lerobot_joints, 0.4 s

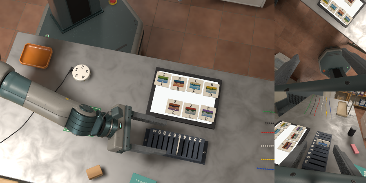R joints 69 37 -78 70 -68 32 -45, 842 -138 81, 50 70 -51, 82 -58 0, 78. L joints 93 36 -70 108 -81 109 -106, 559 171 273, 0 0 -100, 0 -100 0, 128. Torso joints 731. Camera 1091 -371 1248, -33 20 -92, 54 84 -1
{"right_j1.pos": 69.1, "right_j2.pos": 36.7, "right_j3.pos": -77.9, "right_j4.pos": 70.0, "right_j5.pos": -67.8, "right_j6.pos": 32.2, "right_j7.pos": -45.1, "right_grip.pos": 61, "left_j1.pos": 93.1, "left_j2.pos": 35.9, "left_j3.pos": -70.5, "left_j4.pos": 107.7, "left_j5.pos": -80.8, "left_j6.pos": 109.4, "left_j7.pos": -106.3, "left_grip.pos": 100, "t1.pos": 730.8}

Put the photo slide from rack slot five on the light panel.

{"right_j1.pos": 69.4, "right_j2.pos": 37.3, "right_j3.pos": -86.1, "right_j4.pos": 74.8, "right_j5.pos": -77.0, "right_j6.pos": 13.7, "right_j7.pos": -29.2, "right_grip.pos": 61, "left_j1.pos": 93.2, "left_j2.pos": 35.9, "left_j3.pos": -70.5, "left_j4.pos": 107.6, "left_j5.pos": -80.8, "left_j6.pos": 109.4, "left_j7.pos": -106.2, "left_grip.pos": 100, "t1.pos": 730.7}
